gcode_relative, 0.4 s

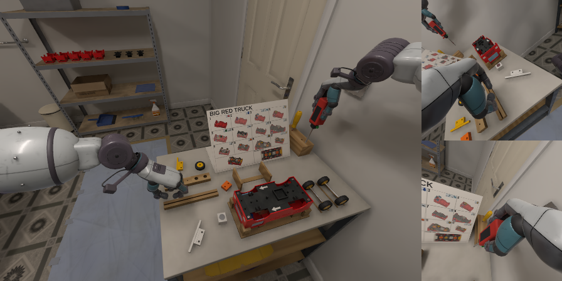R 793 -428 307, -1 2 -100, 99 -14 -1, 38, tips 21 26 153, 34 81 155, 9 89 155. L 517 151 116, 0 -1 -100, -12 99 -1, 4, tips 24 -41 134, 27 -76 136, 9 -54 93. Base. Camera 194 1 663, 76 2 -66, 2 -100 0

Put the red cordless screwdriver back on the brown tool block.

T1 G91 G1 X31.3 Y-18.1 Z-7.4 A0.2 B0.0 C-29.1 S23.1
